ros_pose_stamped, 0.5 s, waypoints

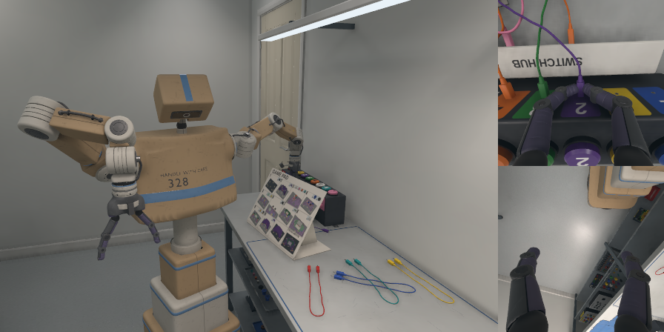R 337 -320 270, 0 0 -100, 0 100 0, 126, tips 0 -74 146, 0 74 147. L -137 746 107, 0 -1 -100, -94 34 0, 4, tips 0 10 144, 0 -10 145. Base. Camera 1176 -555 699, -77 58 -25, 60 80 0
right_pose: {position: {x: 0.3372, y: -0.3201, z: 0.2698}, orientation: {x: 0.000, y: -1.000, z: -0.001, w: 0.001}}
right_gripper: {position: 0.1261}
right_thumb: {thumb_x: 0.0000, thumb_y: -0.0744, thumb_z: 0.1461}
right_index: {index_x: 0.0000, index_y: 0.0737, index_z: 0.1467}
left_pose: {position: {x: -0.1374, y: 0.7456, z: 0.1072}, orientation: {x: 0.574, y: -0.819, z: 0.003, w: 0.003}}
left_gripper: {position: 0.0036}
left_thumb: {thumb_x: 0.0000, thumb_y: 0.0099, thumb_z: 0.1440}
left_index: {index_x: 0.0000, index_y: -0.0103, index_z: 0.1450}
base: {forward: 0.0000, left: 0.0000, turn_left: 0.000}

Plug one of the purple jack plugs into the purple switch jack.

right_pose: {position: {x: 0.3374, y: -0.3209, z: 0.2695}, orientation: {x: 0.000, y: -1.000, z: 0.000, w: 0.001}}
right_index: {index_x: 0.0000, index_y: 0.0736, index_z: 0.1468}
left_pose: {position: {x: -0.1327, y: 0.7559, z: 0.1084}, orientation: {x: 0.573, y: -0.819, z: 0.000, w: -0.001}}
left_gripper: {position: 0.0000}
left_thumb: {thumb_x: 0.0000, thumb_y: -0.0219, thumb_z: 0.1222}
left_index: {index_x: 0.0000, index_y: 0.0356, index_z: 0.1080}
base: {forward: -0.0001, left: 0.0002, turn_left: 0.000}
